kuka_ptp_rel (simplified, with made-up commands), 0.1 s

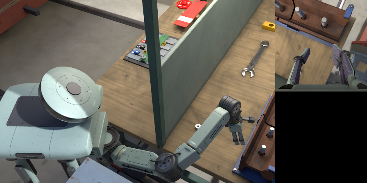R joints 34 110 -75 77 -83 94 53, 845 84 218, 29 6 -96, -10 -99 -9, 66. Torso joints 600. Base. Camera 569 -830 1507, -13 68 -73, 99 9 -10

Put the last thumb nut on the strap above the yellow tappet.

PTP_REL {A1 1.48, A2 -0.79, A3 0.33, A4 5.95, A5 -1.86, A6 -2.81, A7 -1.79}
